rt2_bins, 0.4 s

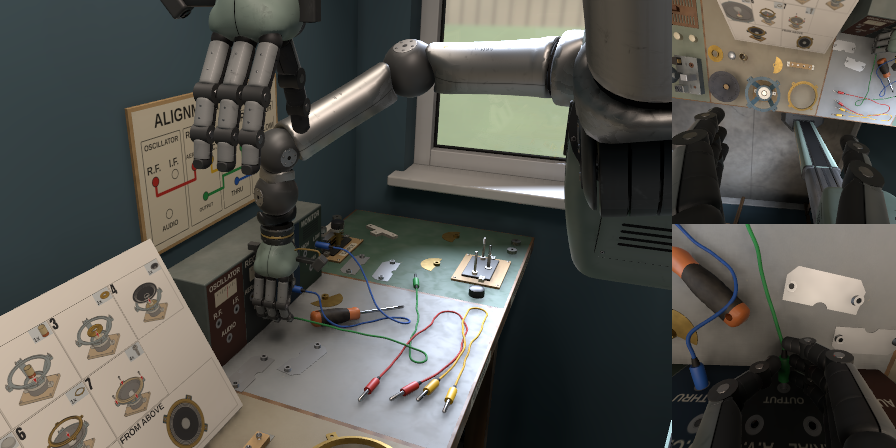R 600 -121 56, 1 -1 -100, -5 100 -1, 7, tips 0 -12 143, 23 7 145, 0 13 147, -23 11 146. L 402 273 494, 0 0 -100, 0 -100 0, 126, tips 0 76 145, 23 -74 147, 0 -74 147, -23 -74 147. Base. Camera 139 767 622, 34 -87 -37, -93 -36 0

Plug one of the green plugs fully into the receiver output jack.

0 123 128 126 129 122 121 243 128 113 135 128 139 132 128 140 131 128 139 131 128 128 128 128 128 128 0 128 128 128 128 128 128 128 128 128 128 128 128 128 128 128
